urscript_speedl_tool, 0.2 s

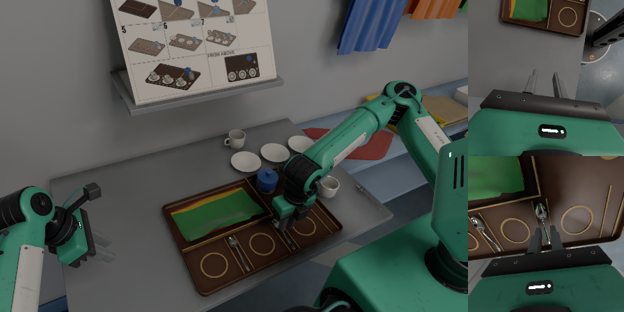R 205 728 550, -1 100 0, 89 1 46, 18. L -229 619 381, 43 87 23, 47 1 -88, 30. Base. Camera 774, 5 65 75, 100 -8 0

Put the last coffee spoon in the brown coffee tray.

speedl(in_tool([0.004, 0.140, -0.044, 0.00, 0.00, 0.00]), a=5) # right
rq_move(212) # right
speedl(in_tool([0.000, 0.000, 0.000, 0.00, 0.00, 0.00]), a=5) # left
rq_move(186) # left
set_base([0.000, 0.000, 0.00])
